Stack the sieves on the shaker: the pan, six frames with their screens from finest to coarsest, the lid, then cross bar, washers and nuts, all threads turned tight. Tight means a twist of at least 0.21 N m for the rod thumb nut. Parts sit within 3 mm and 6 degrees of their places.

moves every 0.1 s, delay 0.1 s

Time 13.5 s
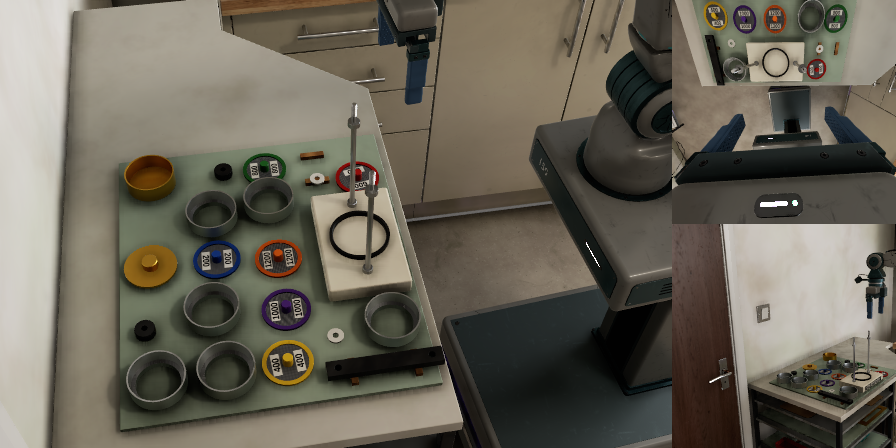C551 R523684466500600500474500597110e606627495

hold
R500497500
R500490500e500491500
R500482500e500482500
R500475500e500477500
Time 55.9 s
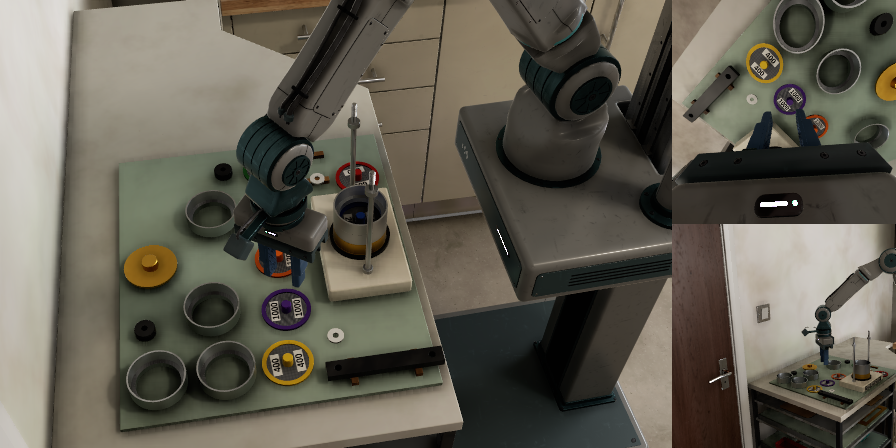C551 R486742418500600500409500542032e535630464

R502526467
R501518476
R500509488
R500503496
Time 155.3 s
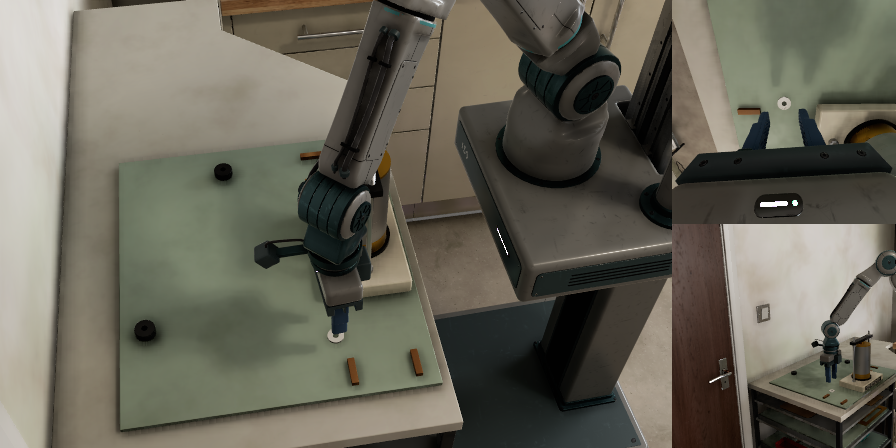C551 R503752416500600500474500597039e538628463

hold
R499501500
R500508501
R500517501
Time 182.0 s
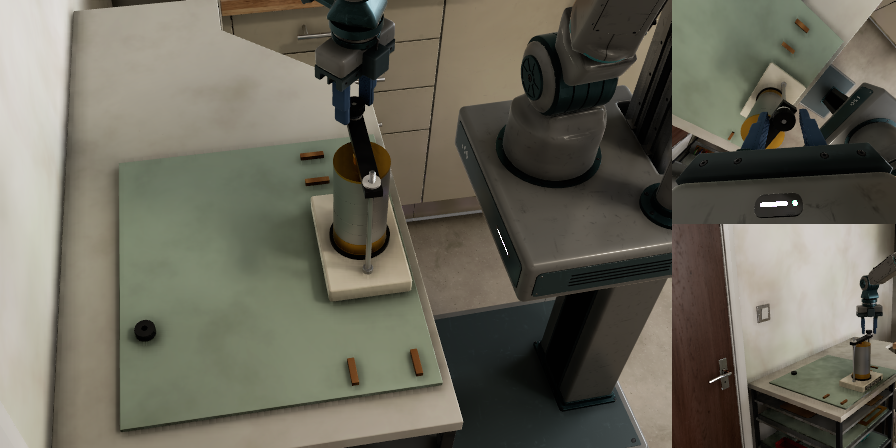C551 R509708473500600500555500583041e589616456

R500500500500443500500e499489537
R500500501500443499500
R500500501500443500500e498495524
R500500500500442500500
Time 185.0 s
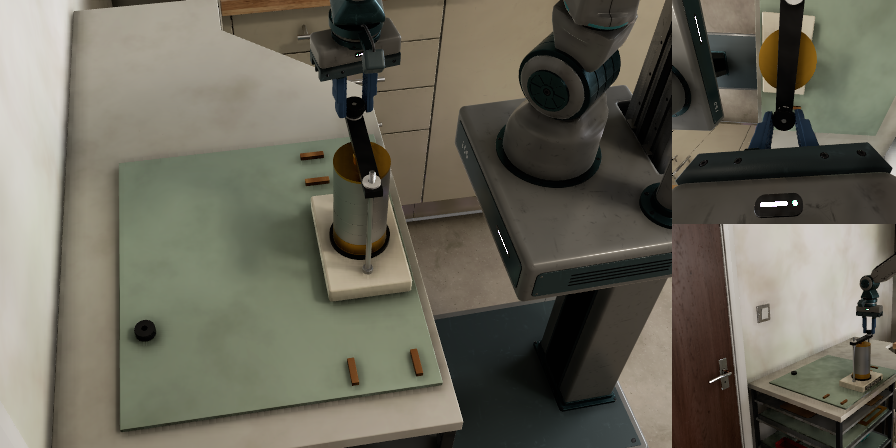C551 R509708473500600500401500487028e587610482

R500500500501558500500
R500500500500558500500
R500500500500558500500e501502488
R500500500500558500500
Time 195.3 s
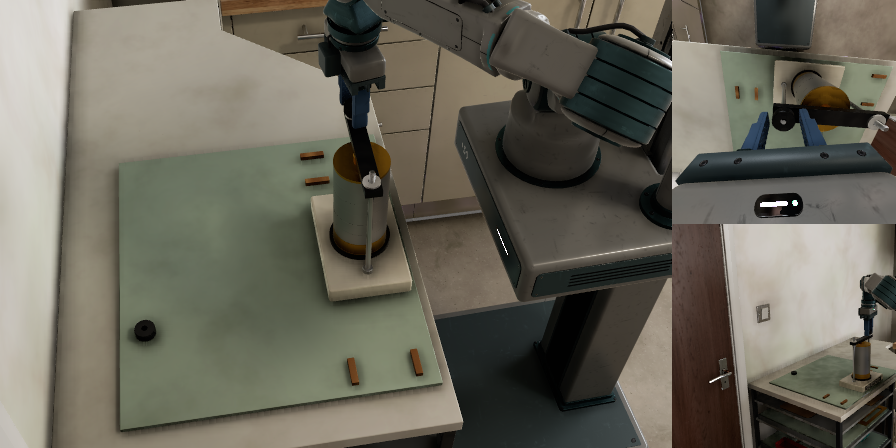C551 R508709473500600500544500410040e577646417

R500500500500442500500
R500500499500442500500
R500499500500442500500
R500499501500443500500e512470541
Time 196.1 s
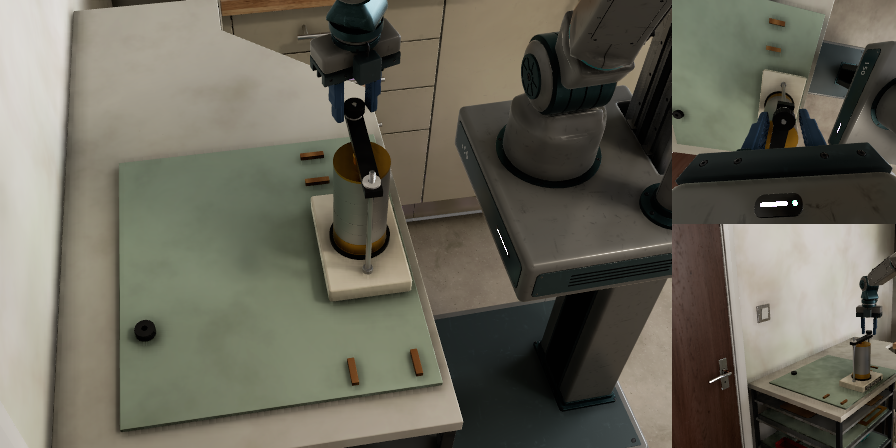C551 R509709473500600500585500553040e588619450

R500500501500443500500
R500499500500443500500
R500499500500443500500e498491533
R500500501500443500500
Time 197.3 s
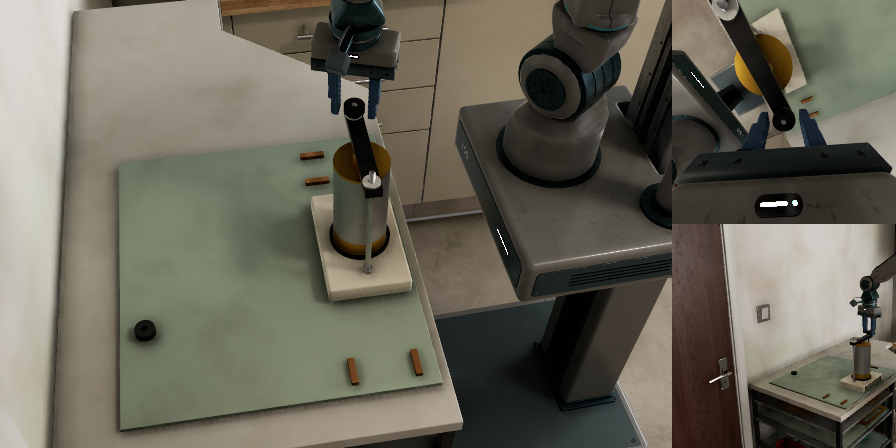C551 R509709473500600500400500507040e587610482

R500500500500442500500
R500500500500443500500e500500501
R500500500500443500500
R500499500500446500500
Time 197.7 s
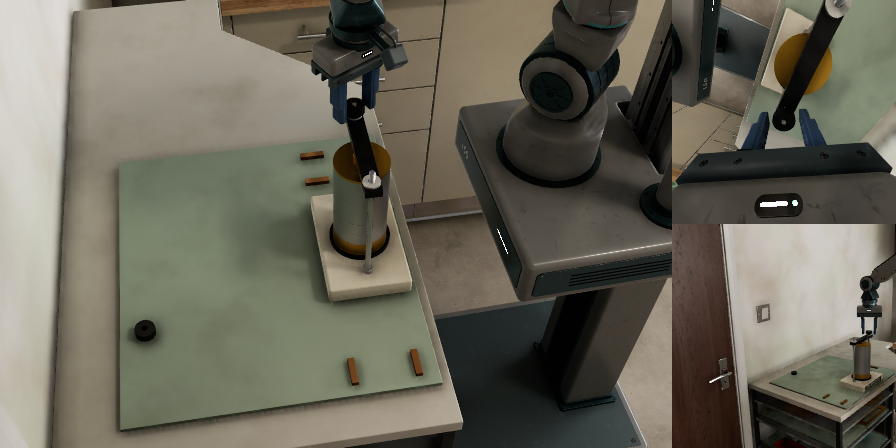C551 R509709473500600500436500424040e586610484

R500499500500465500500
R500500501500487500500
R500501500500498500500
R500500500500500500460
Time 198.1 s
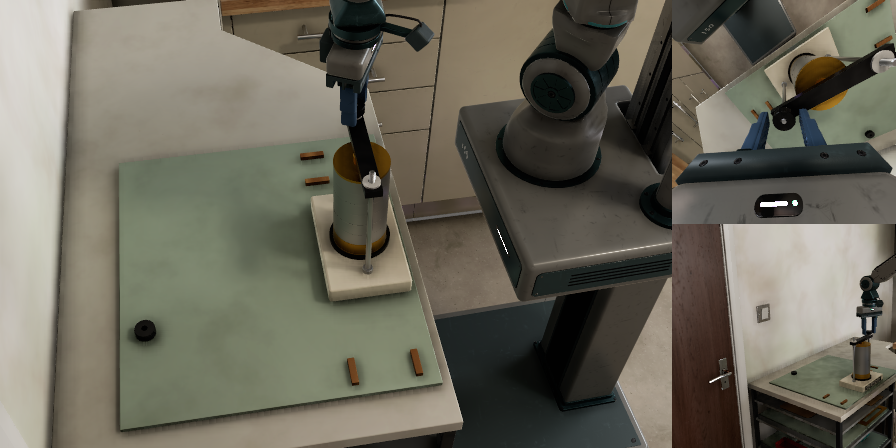C551 R509708473500600500472500404040e586610485

hold
hold
hold
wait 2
R500500500500521500500
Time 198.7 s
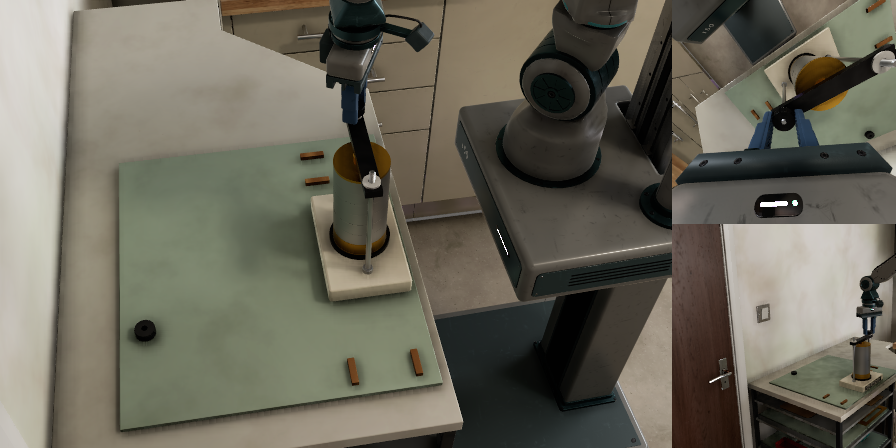C551 R509709473500600500472500404029e586610485

R500500500500541500500
R500500500500550500500
R500500500500550500500e501501494
R500500500500550500500
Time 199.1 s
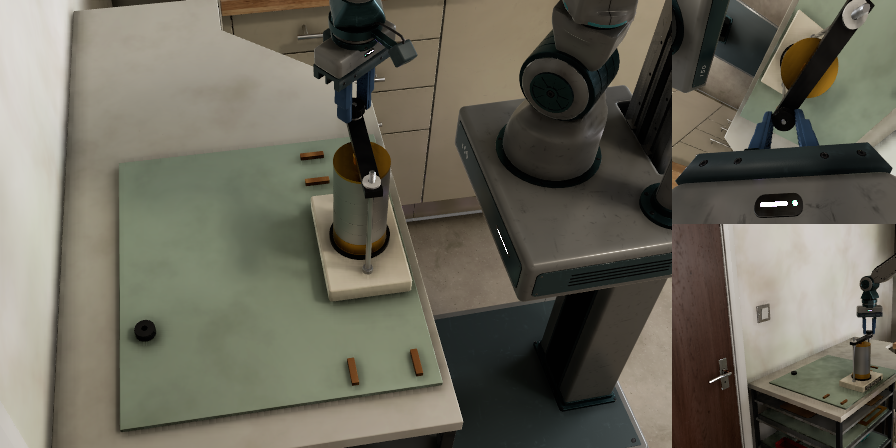C551 R509709473500600500420500440029e586610484

R500500500500550500500
R500500500500550500500
R500500500501551500500
R500500500501551500500
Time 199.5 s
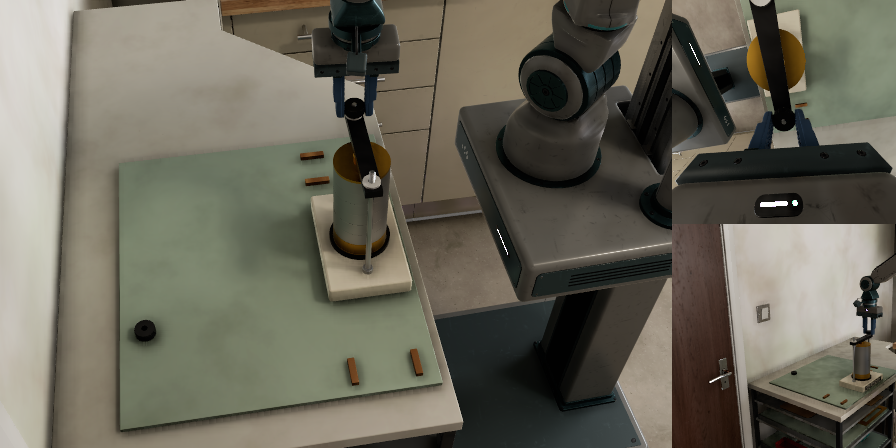C551 R509709473500600500400500509029e587610482

R500500500500550500500e501501491
R500500500500545500500
R500500500500540500500
R500500500501535500500
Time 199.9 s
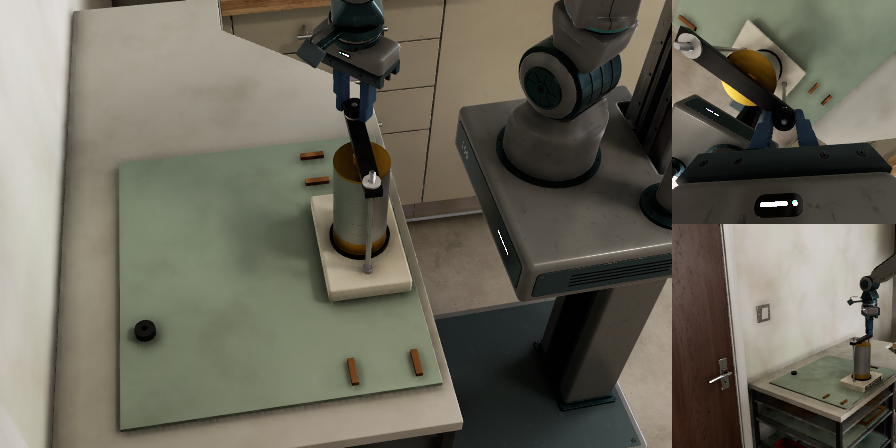C551 R509709473500600500427500568029e587610479

R500500500501531500500
R500500500500527500500
R500500500500524500500e501501491
R500500500500520500500
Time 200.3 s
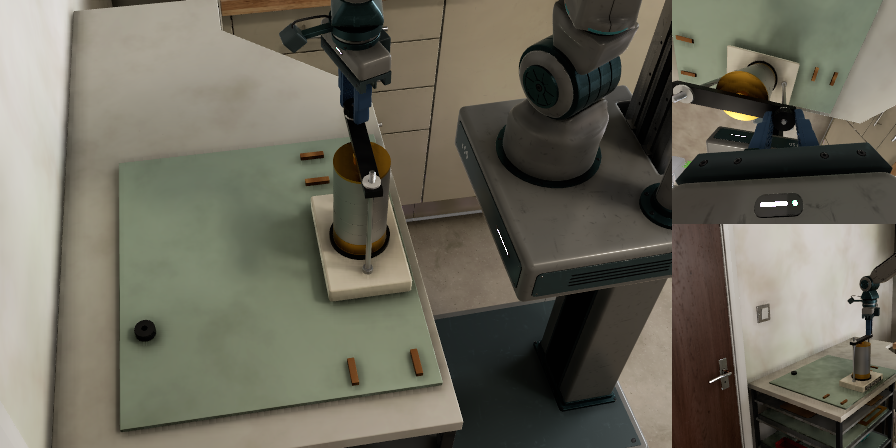C551 R509709473500600500456500590029e587610478

R500500500501517500500
R500500500501510500500
hold
hold
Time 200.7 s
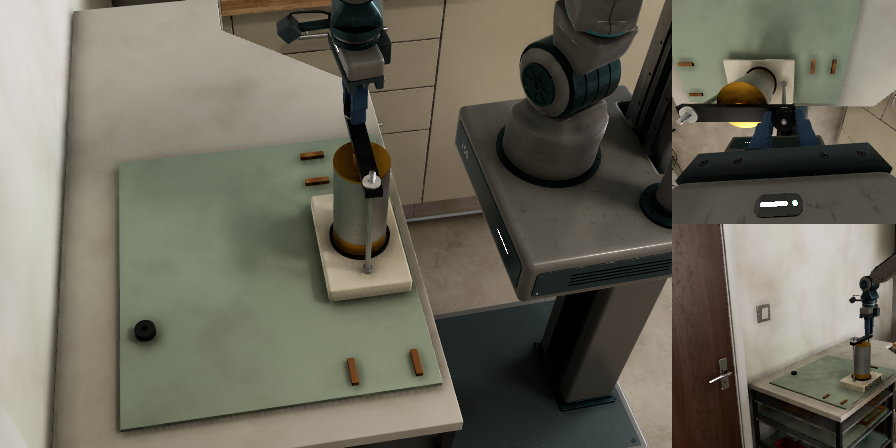C551 R509709473500600500473500596029e587611476

R500500500500501501515
hold
hold
hold
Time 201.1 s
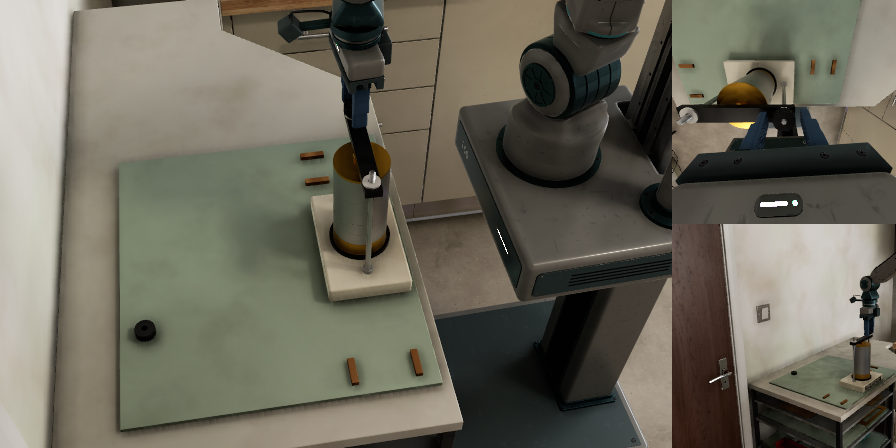C551 R509709473500600500474500597044e588611475

hold
hold
R500500500500477500500
R500500500500454499500
R500500501500443499500e497498513
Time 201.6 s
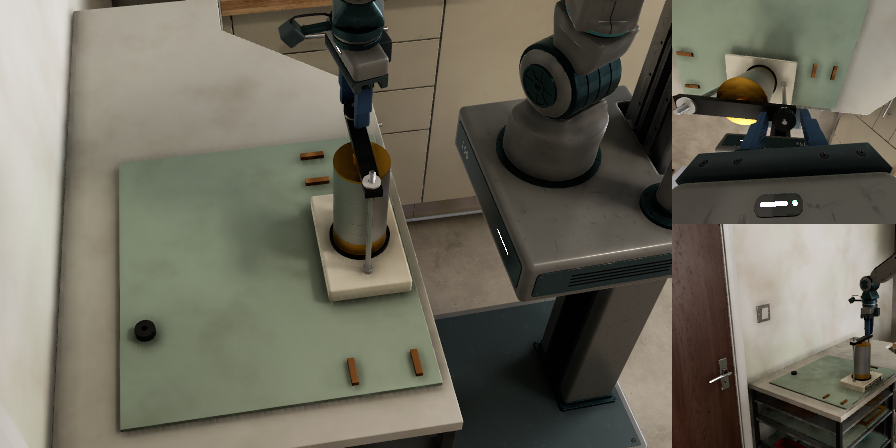C551 R509709473500600500445500584044e587610478

R500500501500442500500
R500500500500442500500
R500500500500442500500
R499500501500443500500
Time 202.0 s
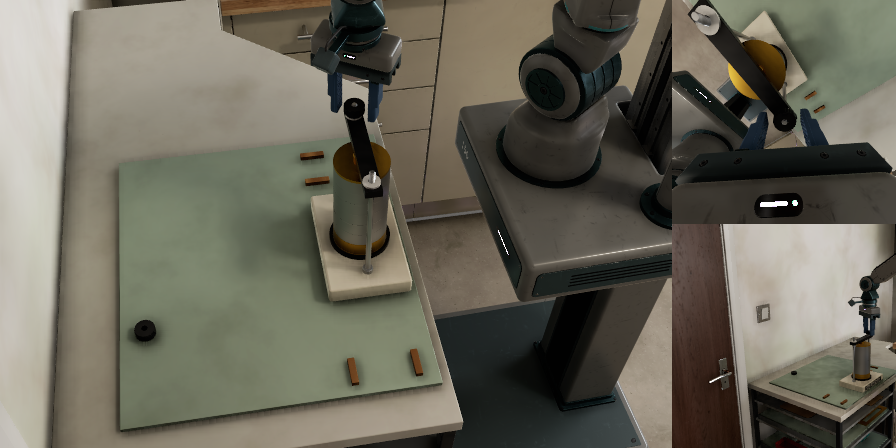C551 R509709473500600500403500525044e587610481

R500498500500446500500
R501489499500465500500
R499480499e510501490
R494476495
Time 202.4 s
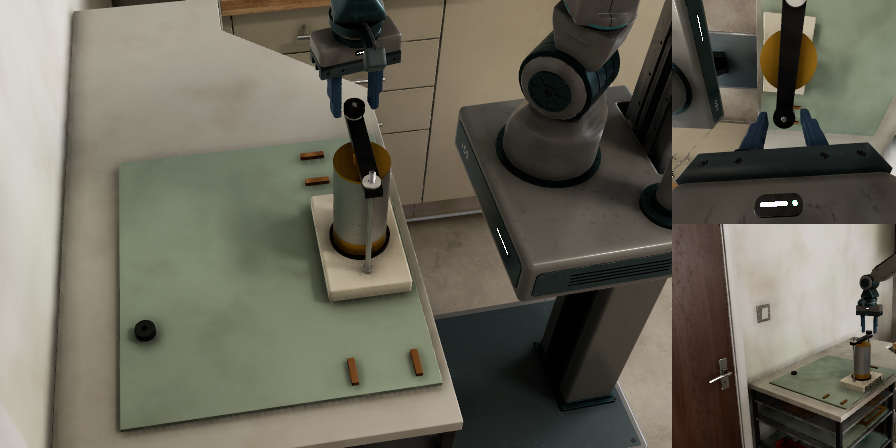C551 R508704473500600500407500464044e589610482

R487478489
R476491481
R468505475
R464516470
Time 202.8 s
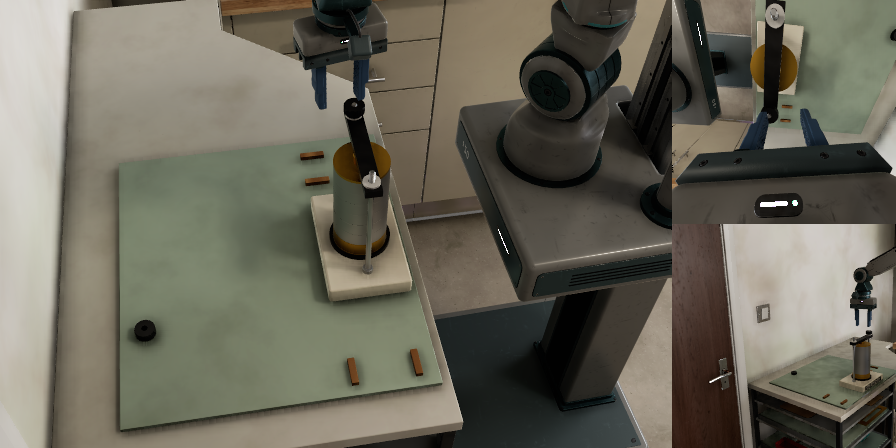C551 R502700467500600500406500465044e585610484

R463521469
R463523468
R463525468
R463527470
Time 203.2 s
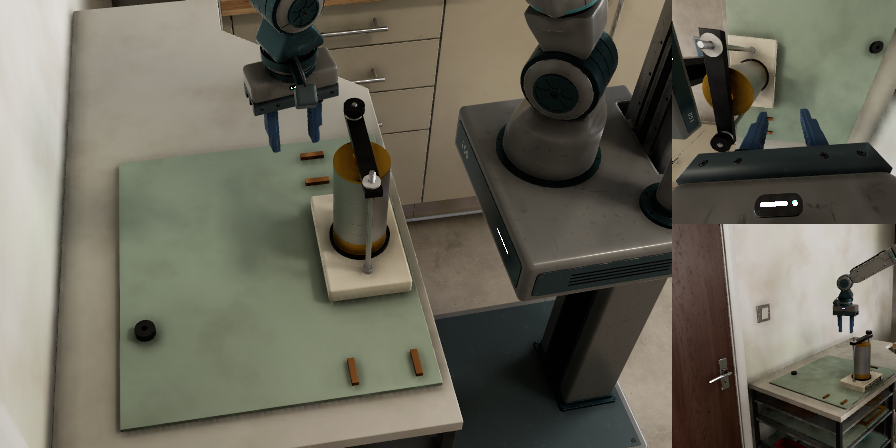C551 R487708454501600500406501465044e557614499

R463528471
R463529473
R463530474
R463531475
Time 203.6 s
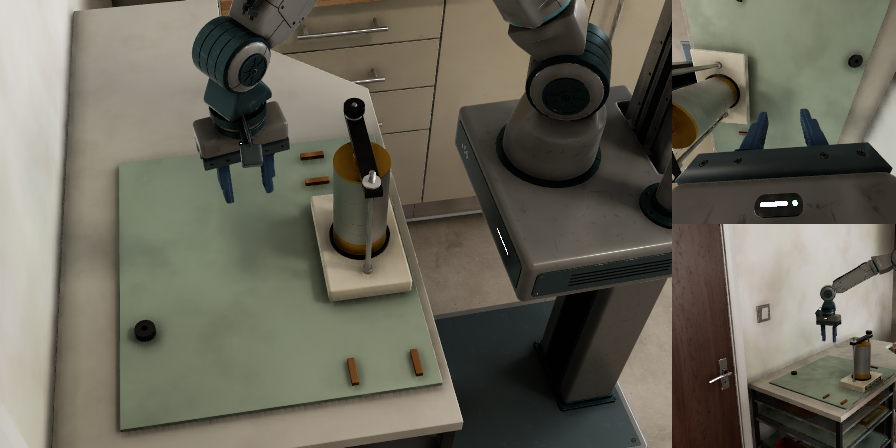C551 R471720441501600500406501465044e533626497

R463532476
R463532477
R463532477
R463532477
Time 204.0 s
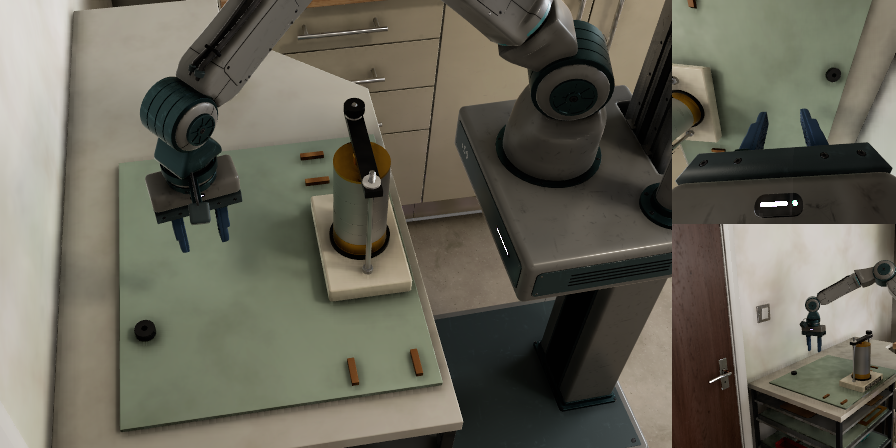C551 R454735430501600501406501465044e513644486

R463532477
R464531477
R467529479
R474523483
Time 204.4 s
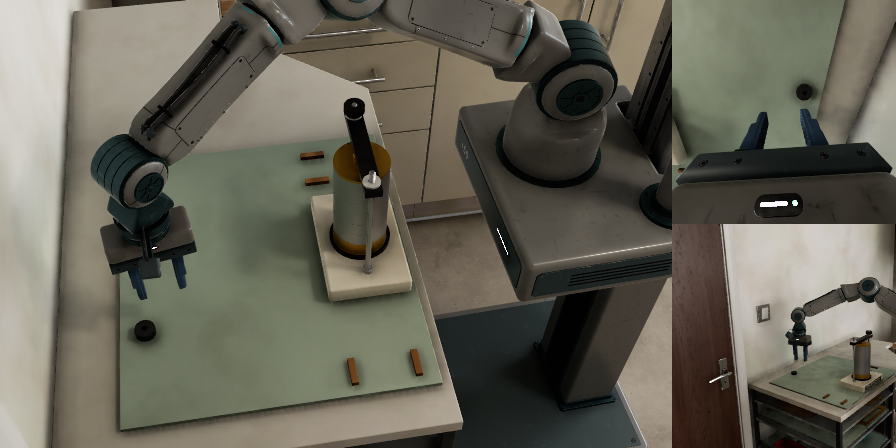C551 R442747421501600501406501465044e504658478

R481515489499500501500
R490507494
R496502499
hold
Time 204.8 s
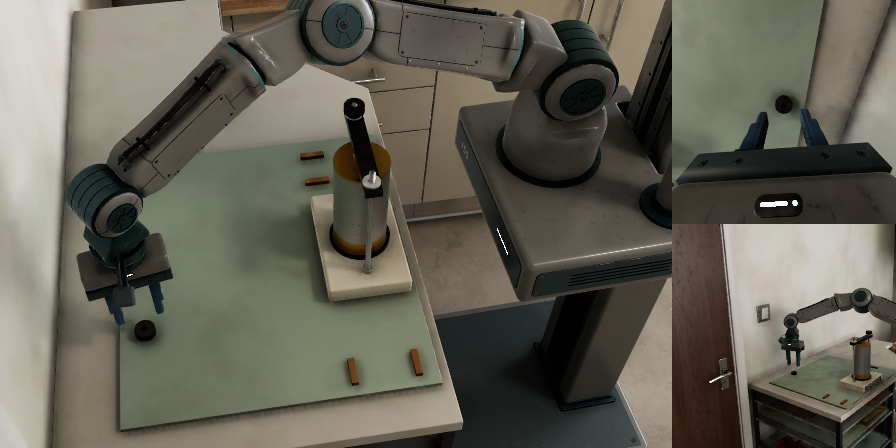C551 R435753416500600500406500465044e500670470

hold
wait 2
R500508500
R501516500
R501522499
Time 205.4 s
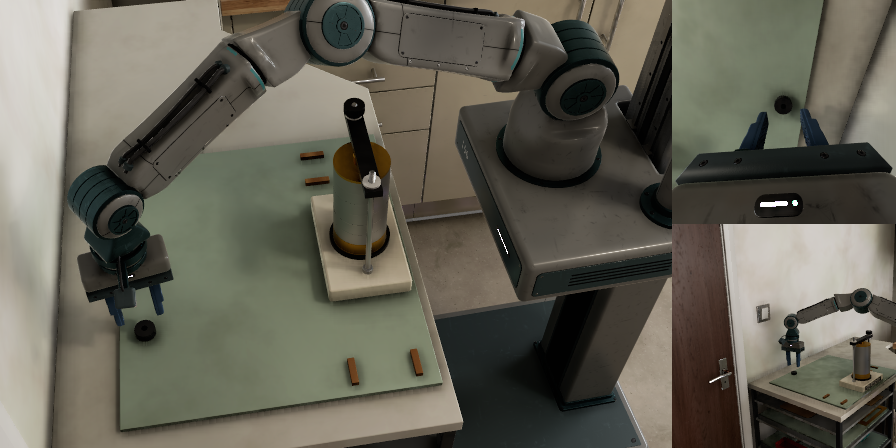C551 R435756416500600500406500465044e500671470

R500522500
R500519500
R500514501
R500507500
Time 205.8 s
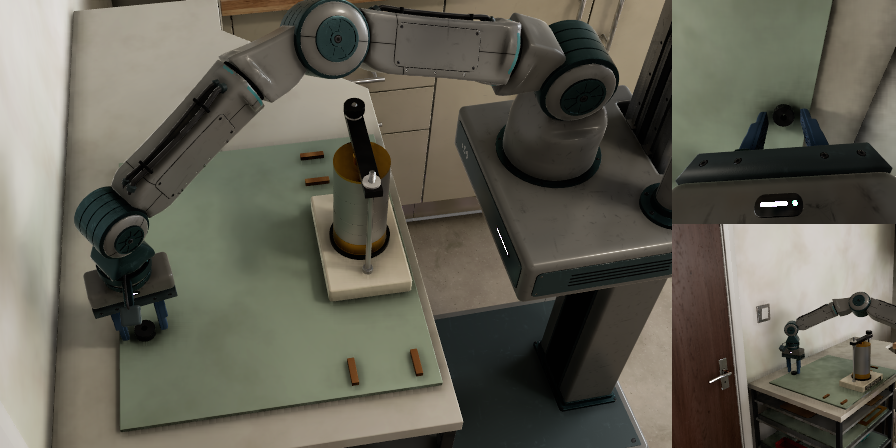C551 R435764416500600500406500465044e499675470

hold
hold
R500500500500500500460
R500500500500500500460
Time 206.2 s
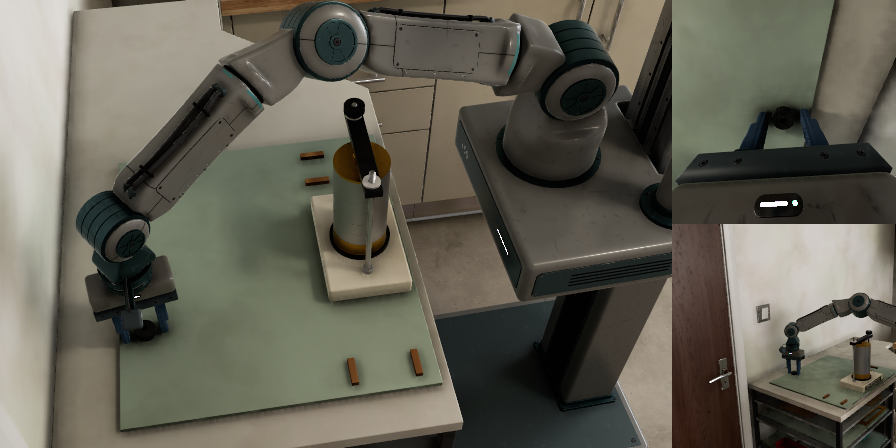C551 R435765416500600500406500465032e498675469

R500500500500500500468
hold
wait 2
R501488501
R503476501500499500500e504486506
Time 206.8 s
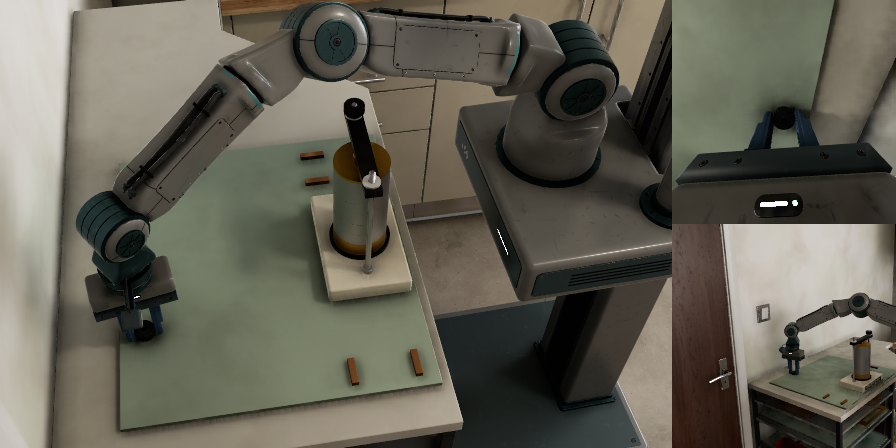C551 R435765416500600500406500465029e498676469

R514465504500497500500e508472513
R525461507500494500500e513461520
R535460510500490500500
R541462512500486500500
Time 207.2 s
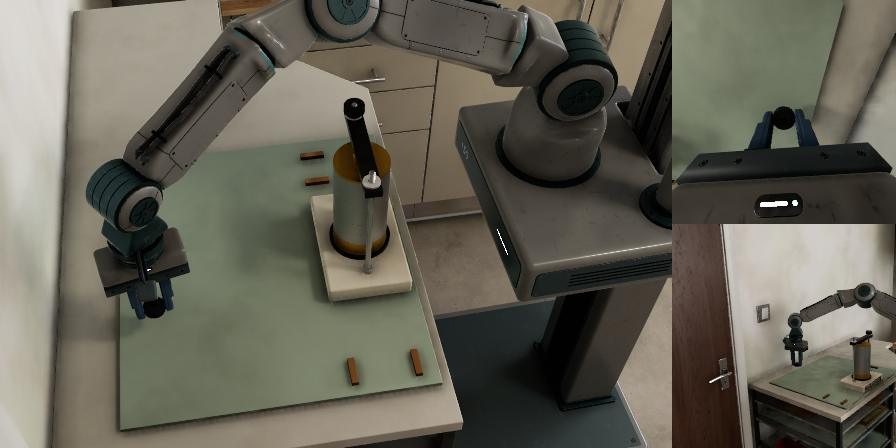C551 R444748419499600500410499457029e504660477

R543465512500483499500
R544466512501481499500
R542468512501480499500
R541468511500480499500
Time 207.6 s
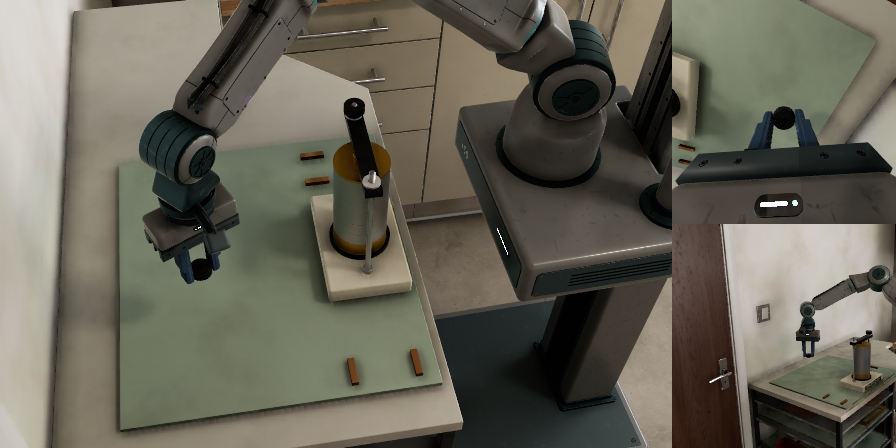C551 R462734424499600500424499435029e515642487

R540469511500480499500
R539470511500480499500
R539471511501480499500
R539470511501481499500
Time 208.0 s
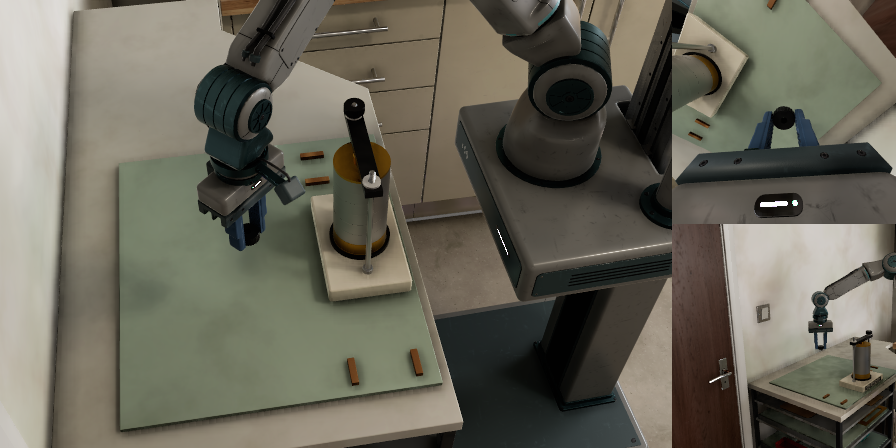C551 R478721429499600500446500416029e527630495

R540469511500480499500e536476517
R541468512500480499500e539477517
R543467513500481499500e545477514
R543466512500482499500e551477510
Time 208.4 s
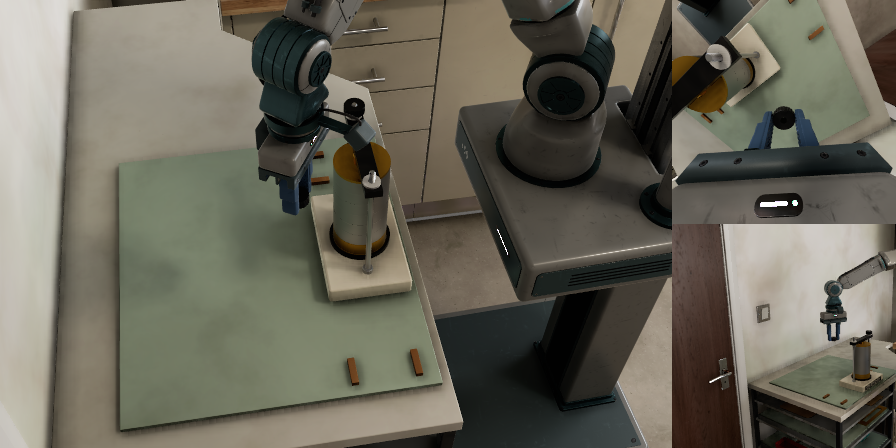C551 R495708435499600500471500404029e544620501

R541468511500485499500e552480506
R537472510500488499500e545485507
R531477508501492499500e531492512
R524481507e519498515
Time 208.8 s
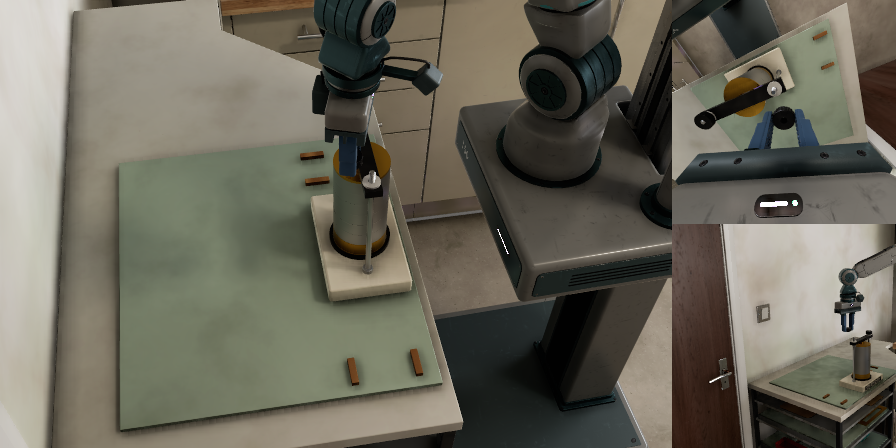C551 R510696439499600500488500401029e563613505

R515487505500499499500e510500513
R507494502
hold
hold
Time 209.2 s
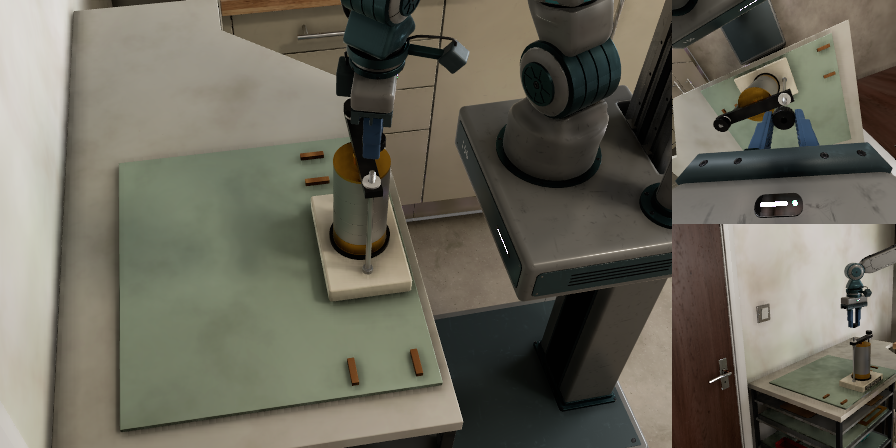C551 R514693440500600500489500401029e565613508

R500501500
R500509500
R500518500
R500524500
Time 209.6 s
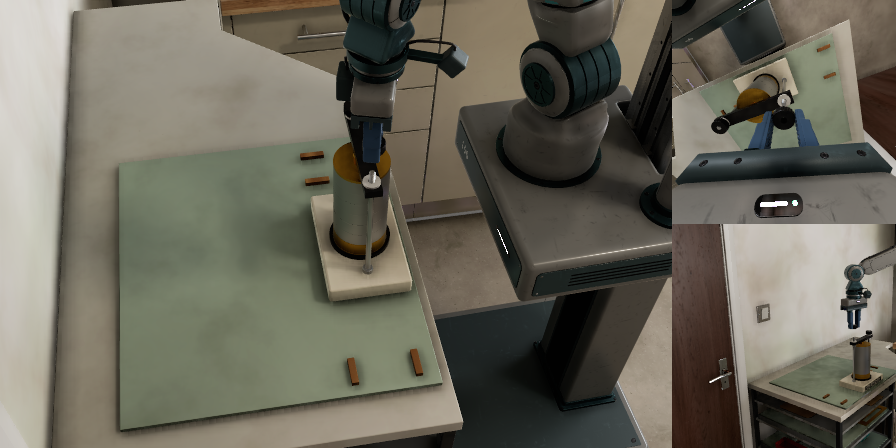C551 R514695440500600500489500401029e565613508

R500524501
R500519500e499499493
R500514500e500499493
R500511500
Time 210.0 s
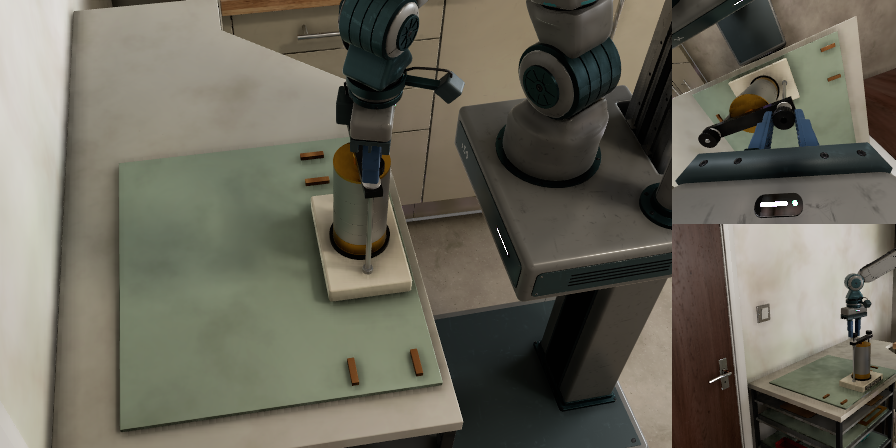C551 R514704440500600500489500401029e564613505

R500510500
R499506500
hold
hold
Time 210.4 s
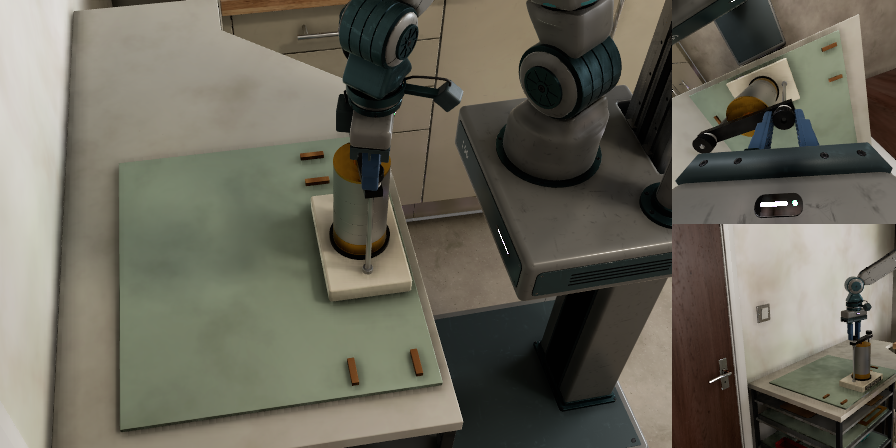C551 R514707440500600500489500401029e563613504

R500503500500522500500
R500503500500544500500
R500503500500555501500
R500503500500556501500
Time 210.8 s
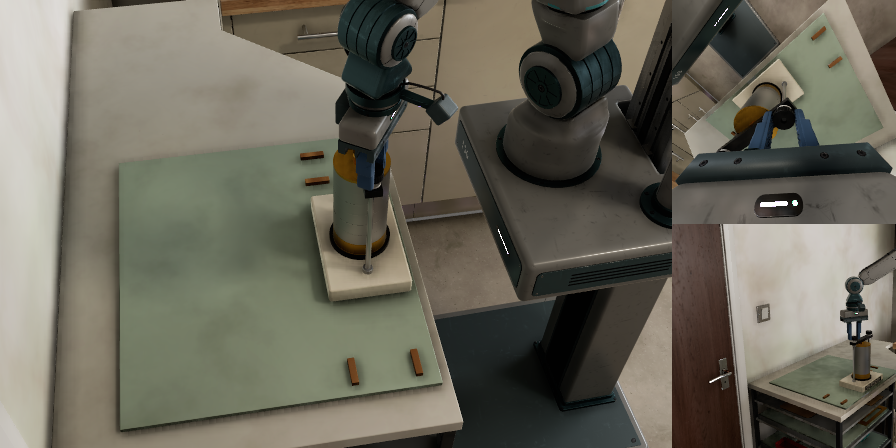C551 R514707440500600500452500413029e568611499

R500503500500556501500
R500503500500556501500
R500503500500556500500
R500503500500556500500
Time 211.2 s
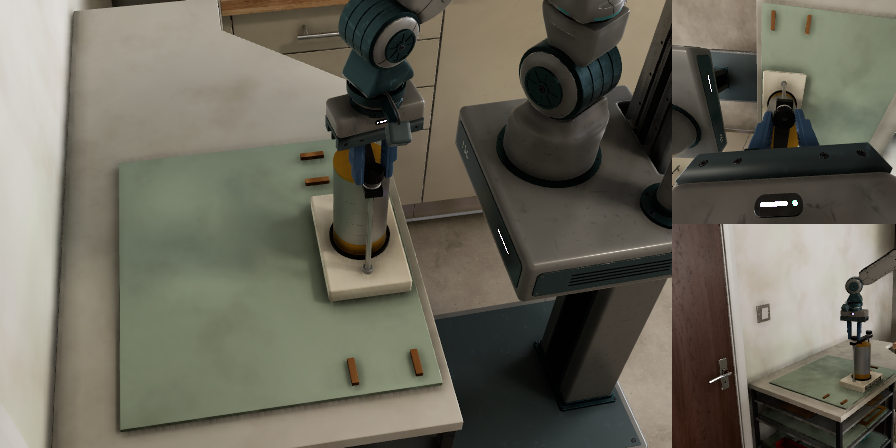C551 R514707441500600500401500484029e578610488

R500503500500556501500
R500503500500556501500
R500503500500556500500
R500503500500556500500
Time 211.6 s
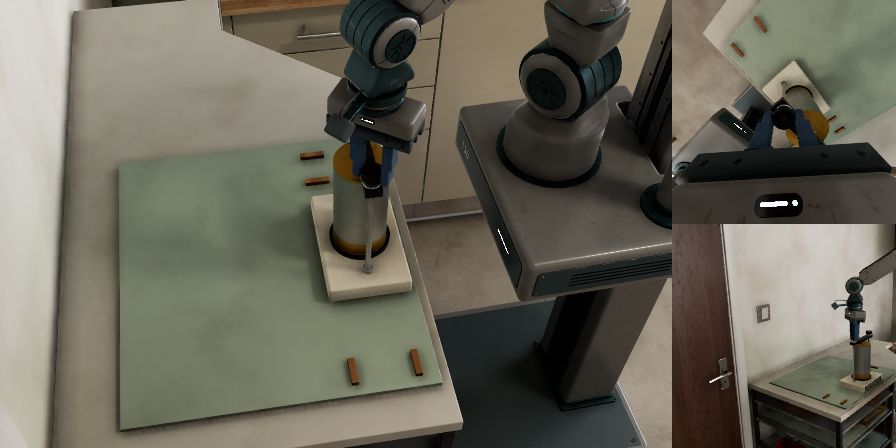C551 R515707441500600500414500551029e579610486

R500503500500556500500
R500503500500556500500
R500503500500556500500
R500503500501556500500
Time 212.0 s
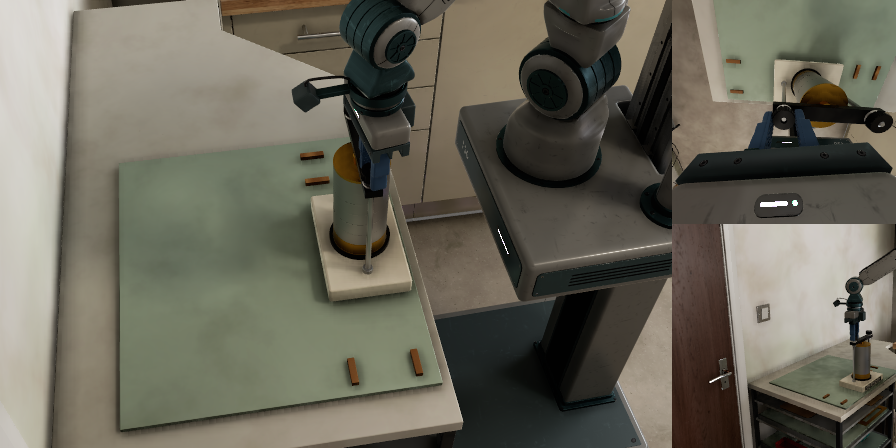C551 R515707440500600500477500597029e579610486

R499503500500556500500
R499503500500556500500
R500503500501556500500
R500503500500556501500
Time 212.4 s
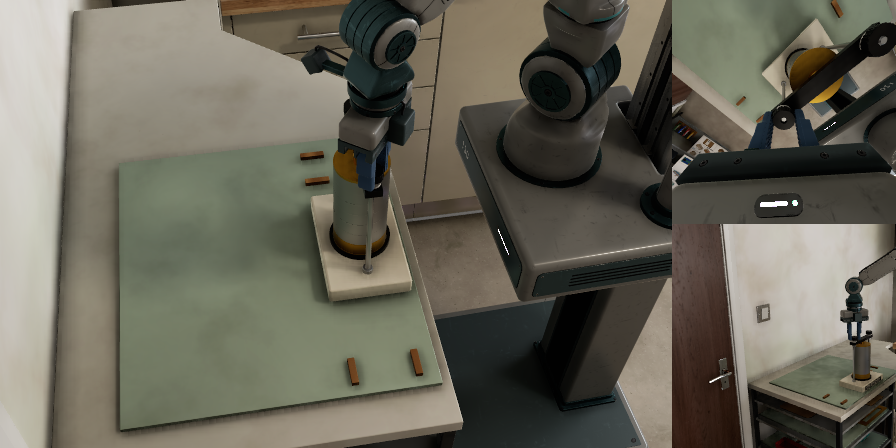C551 R515707440500600500562500579029e578610487

R500503500500556501500
R500503500500556500500
R500503500500556500500
R500503500500556500500
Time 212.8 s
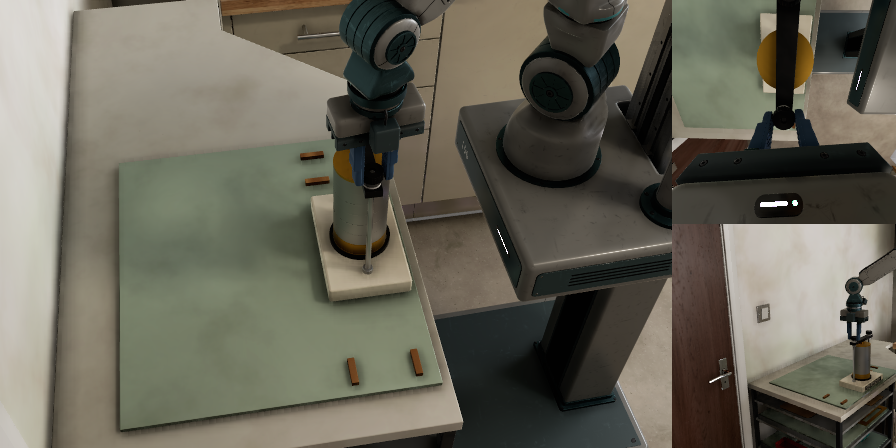C551 R515707440500600500598500520029e579610487

R500503500500556500500
R500503500500553500512
R500503500500534500500
R500502500500514500500
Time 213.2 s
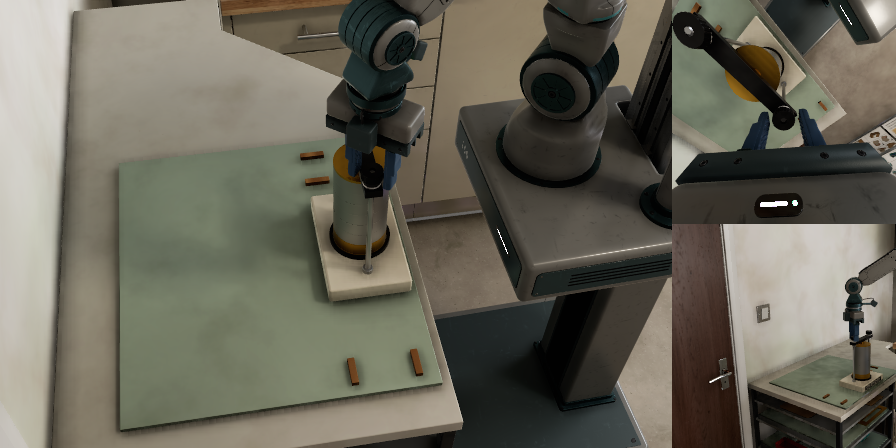C551 R514708440500600500585500447041e578610487

hold
hold
hold
R500500500500492500500
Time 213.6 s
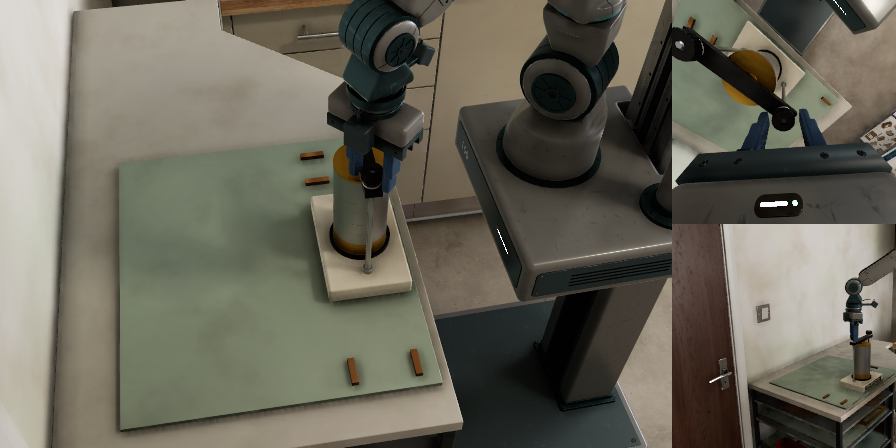C551 R515708440500600500582500443041e578610487

R500500501500485500500
R500500501500482500500
R500500500500482500500
R500500500500482500500
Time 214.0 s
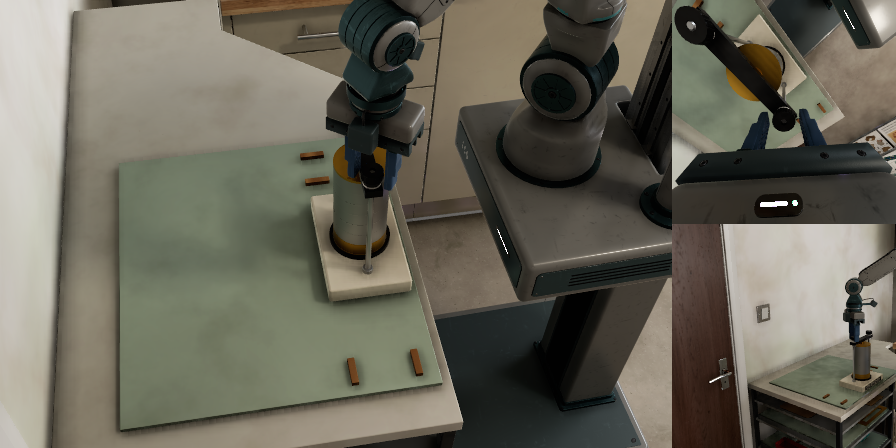C551 R515708440500600500592500461041e578610487

R500500500500480500500
R500500500500468500500
R500500500500455500500
R500500501500448500500
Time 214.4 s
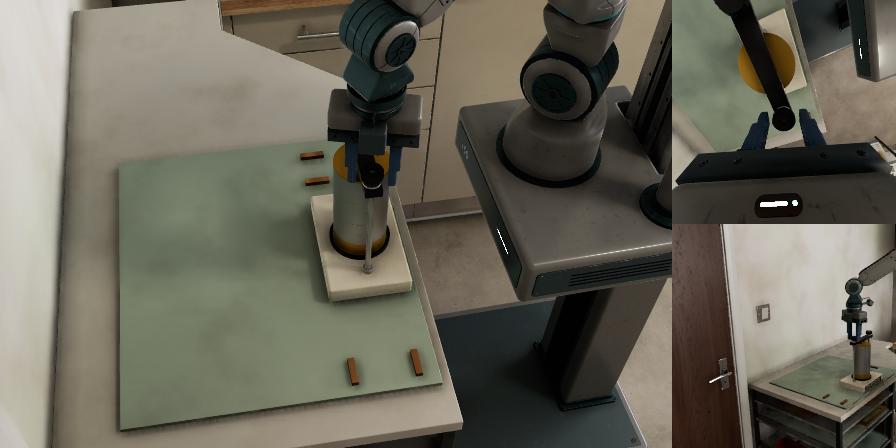C551 R514708440500600500600500509041e578610487

R500500501500446500500
R500500500500446500500
R500500500500446499500
R500500500500446499500
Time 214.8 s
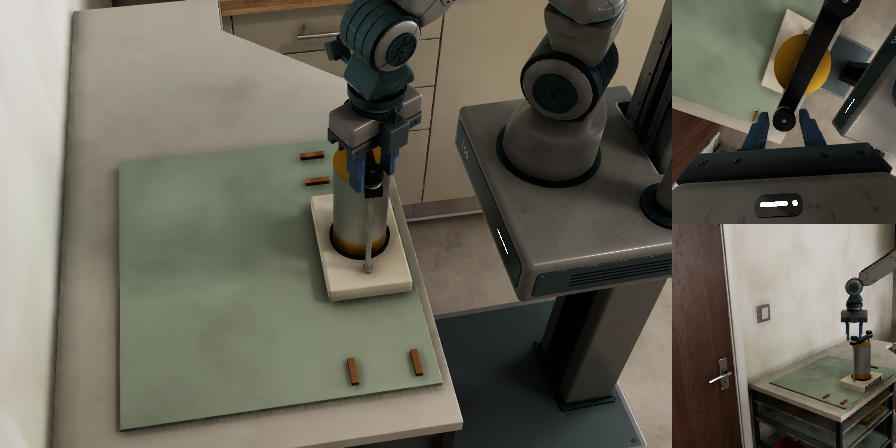C551 R514708440500600500572500570041e578610487

R500500500500446500500
R500500500500446500500
R500500500500446500500e497500504
R500500501500446500500
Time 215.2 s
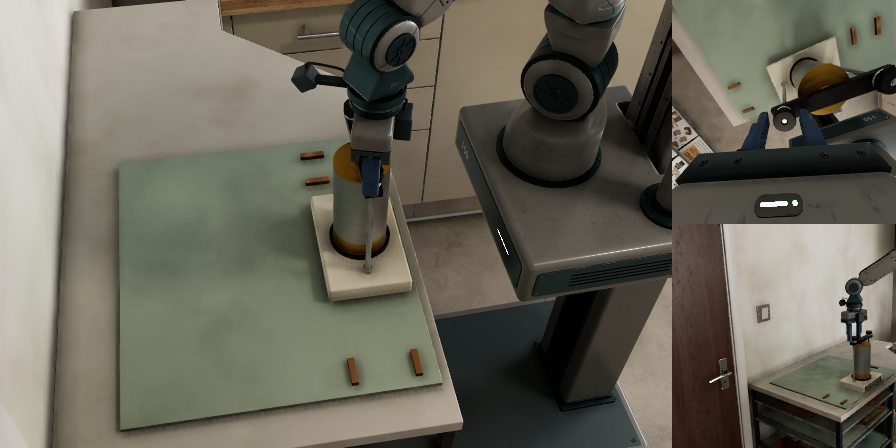C551 R515708440500600500502500600041e578610487

R499500501500443500500
R501500499500444500500
R500500500500446500500
R500500501501446500500e495500507
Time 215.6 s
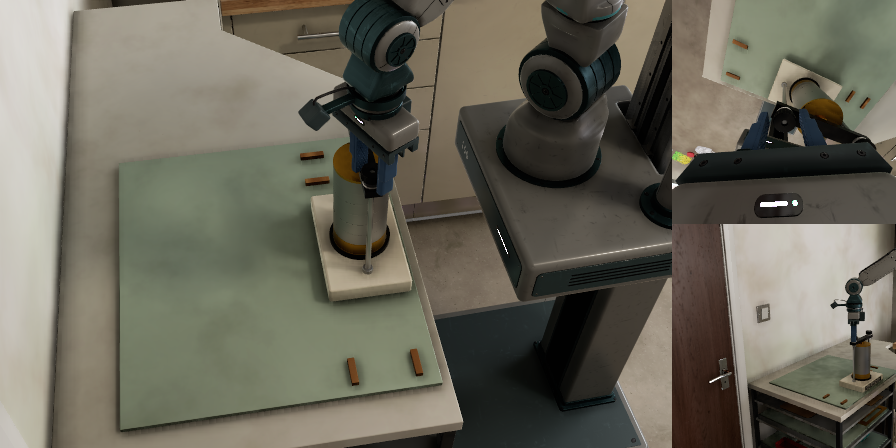C551 R514708440500600500431500572041e577610488

R501500500501446500500
R499500501500446499500
R500500501500446499500
R500500500500446500500
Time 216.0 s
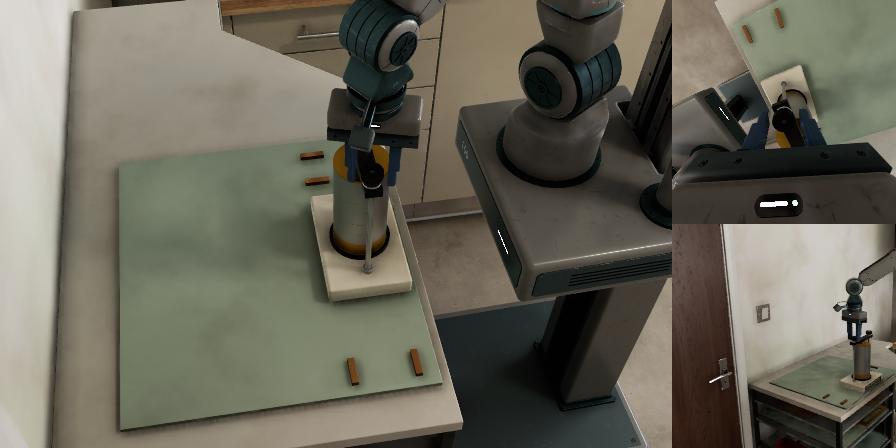C551 R515708440500600500400500502041e573610493

R500500500500446500500
R500500500500446500500
R499500500500447500500e467516531
R500500500500447500500
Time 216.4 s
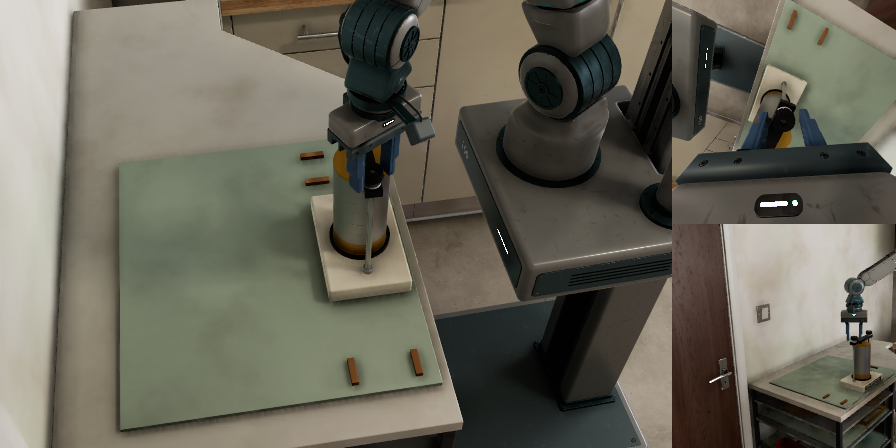C551 R514708440500600500428500430041e559615508

R500499500500447500500
R500500500500446500500
R499500501500450500500e468523520
R500500500500468500500
